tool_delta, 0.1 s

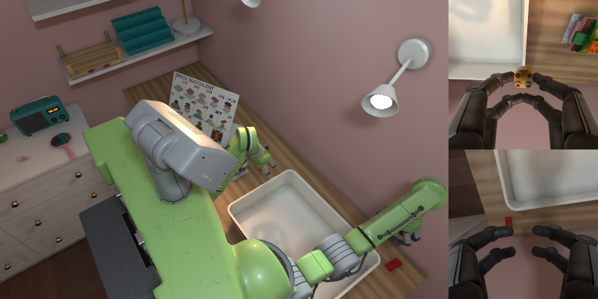R 527 949 407, 0 100 0, -44 0 90, 26, tips 18 -21 131, 18 21 131, -18 20 131, -18 -20 131. L 129 940 692, 35 91 23, -55 0 84, 25, tips 18 20 146, 18 -20 146, -18 -5 141, -18 5 141. Base. Camera 1195, -3 77 64, 100 4 0

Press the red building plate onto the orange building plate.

R500501500500500500501t500501499i500500499m500500500r500500500 L500501500500500500485t500473487i501540478m500521487r500478487 B508462500
